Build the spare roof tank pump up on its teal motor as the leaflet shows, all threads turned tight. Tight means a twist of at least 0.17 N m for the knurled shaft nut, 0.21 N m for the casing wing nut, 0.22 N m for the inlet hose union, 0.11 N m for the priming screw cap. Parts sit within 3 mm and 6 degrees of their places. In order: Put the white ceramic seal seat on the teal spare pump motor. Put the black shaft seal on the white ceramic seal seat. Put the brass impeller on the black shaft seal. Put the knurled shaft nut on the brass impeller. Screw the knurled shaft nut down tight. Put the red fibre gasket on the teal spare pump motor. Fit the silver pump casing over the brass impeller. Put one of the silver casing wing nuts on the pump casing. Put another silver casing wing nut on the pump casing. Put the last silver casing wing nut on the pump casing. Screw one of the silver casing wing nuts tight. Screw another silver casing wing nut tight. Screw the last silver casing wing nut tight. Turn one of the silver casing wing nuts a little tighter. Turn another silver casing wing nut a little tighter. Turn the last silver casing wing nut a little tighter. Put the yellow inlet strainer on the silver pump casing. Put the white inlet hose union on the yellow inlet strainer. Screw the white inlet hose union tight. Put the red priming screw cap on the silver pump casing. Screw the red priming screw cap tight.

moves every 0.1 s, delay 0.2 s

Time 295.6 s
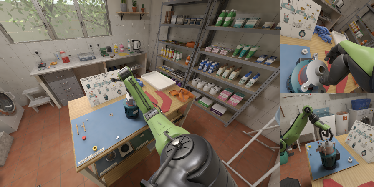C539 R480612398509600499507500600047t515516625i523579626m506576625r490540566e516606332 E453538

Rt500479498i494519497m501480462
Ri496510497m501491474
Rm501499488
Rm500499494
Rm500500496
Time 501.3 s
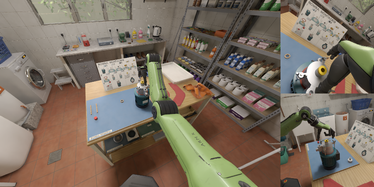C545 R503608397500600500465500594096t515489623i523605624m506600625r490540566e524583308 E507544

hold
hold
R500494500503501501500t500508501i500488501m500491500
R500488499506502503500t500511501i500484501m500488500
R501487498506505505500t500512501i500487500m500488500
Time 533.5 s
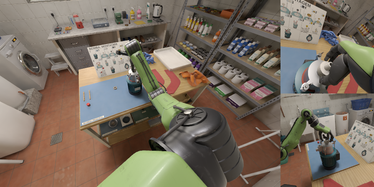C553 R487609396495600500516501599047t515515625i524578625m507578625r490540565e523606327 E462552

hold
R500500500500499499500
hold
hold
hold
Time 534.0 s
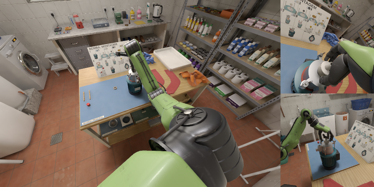C553 R487609396500600500508500600047t515515625i524578625m507578625r490540566e522606326 E462552

R492500496500497500500
R487500492500494500500
R493500493500497500500
R504501496500502500500
R511500498500505500500m500496500
R513500498500505500500
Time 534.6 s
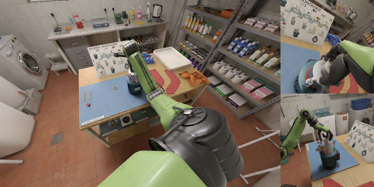C553 R484609394500600500503500600049t515515625i524578625m507581626r490540566e521607325 E462552

R513500496499505500500i499500500m499494499
R512500497499505500500i499498500m499494499
R509500507500504500500i498495500
R504500517500502500500i499494500m500499500
R497500515500499500500m500502501
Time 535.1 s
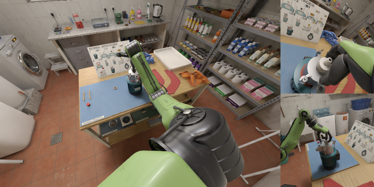C553 R489609393500600500512500599049t515515625i525582626m506577625r490540566e525607325 E462552

R491500507500496500500i500500499
R489500502500495500500i500501500m500502500
R488499501501495500500t503503500
R488500503501496500500
R489500502500496500500
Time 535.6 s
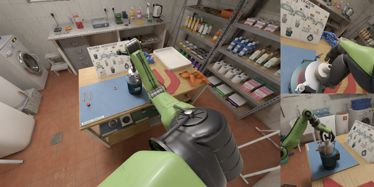C553 R487609398500600500509500600049t512513625i523577625m506577626r490540566e522605327 E462552

R492500492500497500500t504505499
R496500482500498500500t503506499
R504501484500501500500t500501500
R509500493500504500500
R512500498499505500500
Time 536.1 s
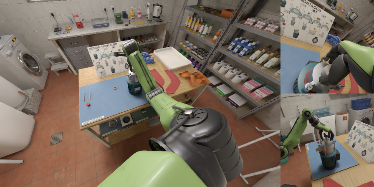C553 R483609395500600500502500600045t517517624i523578626m506578625r490540566e520607325 E462552

R513500498499505500500t499499500m500495499
R513500496500506500500
R513500497500505500500m500495499
R509500507499504500500i499495499
R504500517i499494499m500499500
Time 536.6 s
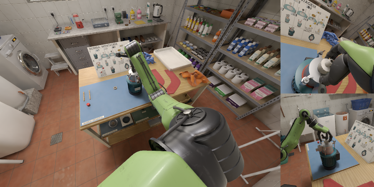C553 R488609393500600500510500599049t515516624i524582626m507579625r490540566e524608325 E462552

R497500515500499500500m500501500
R492500507500496500500i500500501
R489500502500495500500i500501500m500502500
R488499502501495500500i500501500
R487500503501495500500t503503500
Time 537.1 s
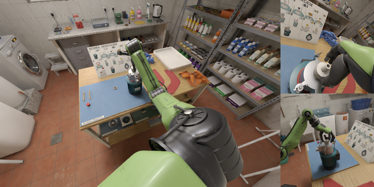C553 R489609398500600499511501599048t513514624i523577625m507577625r490540566e523605327 E462552

R488500502500496500500t504504500
R492500492500497500500t504506500
R497500482
R504500484500501500500t500501500
R509499493500503500500t499499500
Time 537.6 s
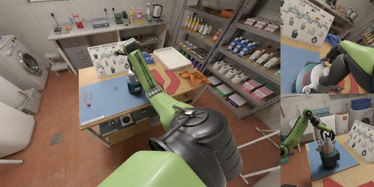C553 R483609397500600500503500600047t516516624i523577625m507578625r490540566e519605327 E462552

R511500498500505500500m499497500
R512501498500506500500m499495500
R513500496499506500500t499499500m499494500
R513500497499505500500i500498500
R509500507500504500500m500496499
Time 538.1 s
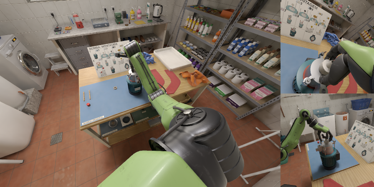C553 R487609393500600501508499600049t516517624i524580625m506581626r490540566e523608325 E462552

R504500517i499494500m500500499
R497500515500499500500m500502500
R491500507500496500500i500499500
R489500502500495500500i500501500
R488499502500495500500t503502500
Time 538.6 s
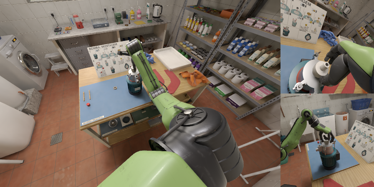C553 R490609398500600500513500599046t514515624i523577625m506577625r490540566e524605327 E462552

R488500503500495500500t504503500
R488500502500495500500t504505500
R492500492
R497500482t502505500
R504500484500501500500t500501500
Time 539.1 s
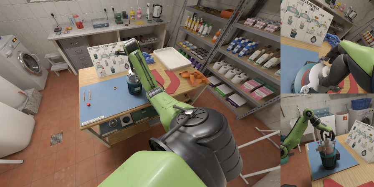C553 R484609399500600500504500600049t515513624i523577625m506578625r490540566e519605327 E462552

R509500492500503500500t499499500
R512501497500505500500
R512500498500505500500m500495499
R513500497500505500500m500494499
R513500497499505500500m500494499
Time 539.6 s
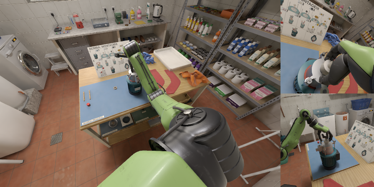C553 R486609393500600500506500600049t516517624i524579625m507582626r490540566e522608325 E462552

R509500507499504500500i499496500
R504500517i499494500m500499500
R497500515500499500500i500497500m500502501
R493500507500497500500i501500500
R494500501i500501500m500502500
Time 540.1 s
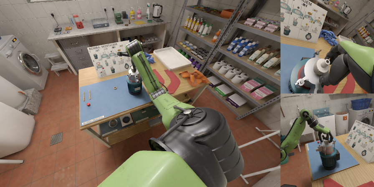C553 R490610397500600500513500599045t515516624i523578626m507575625r490540566e524606327 E462552

R497499500501499500500
hold
Rt503503500
R499500501500500500500t504503500
R494500501500498500500t504504500
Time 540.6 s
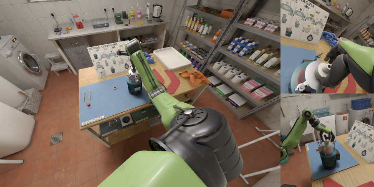C553 R488610398500600500510500599049t513514624i523577626m507578625r490540566e523605327 E462552

R489500502500496500500t504504500
R487500504500495500500t505505500
R489500503500496500500
R493500492500497500500t503506500
R497500482
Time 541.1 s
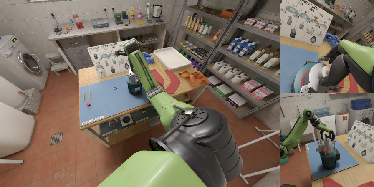C553 R484609399500600500504500600049t516513625i523578626m507578625r490540566e520605327 E462552

R503500484500501500500t498500500
R509500493500503500500t497498500
R512501498500505500500t497497500
R512501498499505500500m499496500
R513500496499505500500m499495500
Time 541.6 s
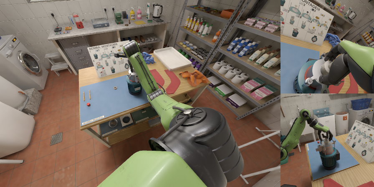C553 R485610394500600501505499600047t516517625i523578626m507582626r490540566e521607325 E462552

R513500497500505500500m499495500
R509500507500504500500i499496500m499496499
R504500517i499494500m500500499
R497500515499499500500i500497500
R491500507500497500500i500500499
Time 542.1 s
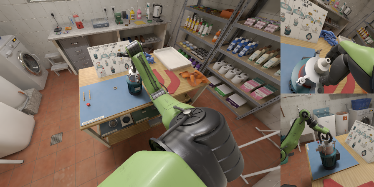C553 R490610395500600500513500599046t515516625i524578626m506576625r490540566e525607326 E462552

R489500502500495500500i500501500
R488499502501495500500t503502500i500501500m500501501
R487500503501495500500t504504500
R488500502500496500500
R492500492500497500500t504506500
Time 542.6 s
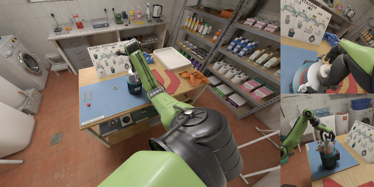C553 R485610399500600500506500600051t512512624i523578626m506578625r490540566e521605328 E462552

R497500482
R504500484500501500500t500501500
R509499493500504500500t499499500
R511501498500505500500
R512501498500505500500t499499500m500495499
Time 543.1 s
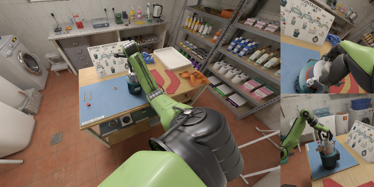C553 R484610394500600500503500600047t516517625i523578625m507581626r490540566e520607325 E462552

R513500496499505500500t499499500
R513500497499505500500m500495499
R509500507500504500500m499496499
R504500517i499494500m500499500
R497499515500499500500i500497500m500501500
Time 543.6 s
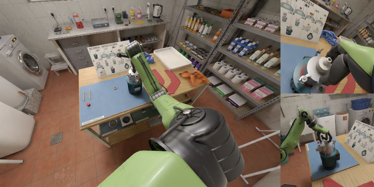C553 R490610393500600500512500599048t515516625i524581626m507577625r490540566e525608325 E462552

R491500507500496500500i500499500m500502500
R489500502500495500500i500501500
R488499502500495500500
R487500503500495500500t504504500
R488500502500496500500
